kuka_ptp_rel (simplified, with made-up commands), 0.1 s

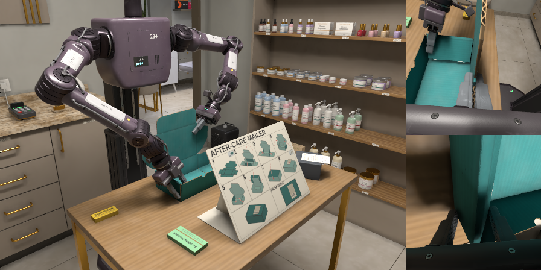R joints 68 44 -115 99 -22 -16 -54, 443 -93 841, 26 40 -88, -14 92 37, 46. L joints 47 78 -86 126 -29 16 37, 305 97 991, -1 -81 -58, -100 0 2, 3. Torso joints 851. Base. Camera 1246 -743 1454, -68 64 -36, 69 73 0

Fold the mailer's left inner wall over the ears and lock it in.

R: PTP_REL {A1 0.12, A2 -1.36, A3 0.06, A4 0.09, A5 -2.35, A6 -3.31, A7 2.12}
R: GRIP(36.1)
L: GRIP(0.0)
